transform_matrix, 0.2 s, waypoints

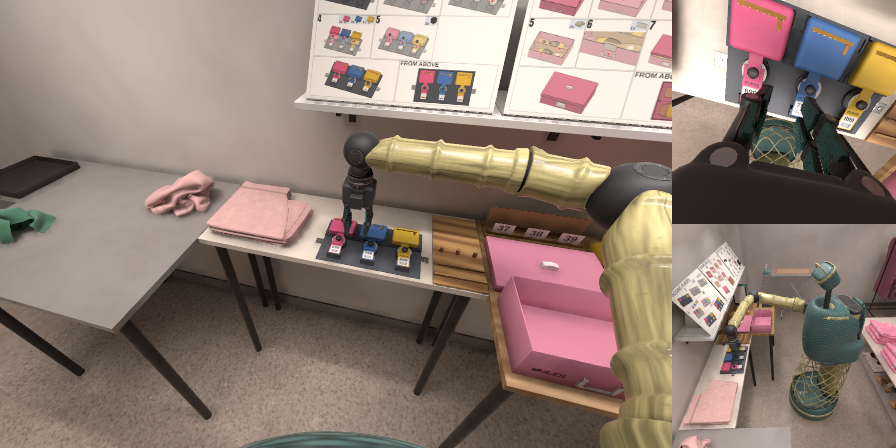R 745 -20 110, 0 0 -100, -20 -98 0, 40. Base. Camera 135 3 629, 76 5 -65, 6 -100 0
matrix: 0.980 -0.197 0.000 0.745 -0.197 -0.980 0.001 -0.020 -0.001 -0.001 -1.000 0.110; gripper: 0.040
base: 0.000 0.000 0.000

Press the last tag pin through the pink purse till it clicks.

matrix: 0.982 -0.188 -0.011 0.718 -0.188 -0.982 -0.003 -0.072 -0.010 0.005 -1.000 0.125; gripper: 0.105
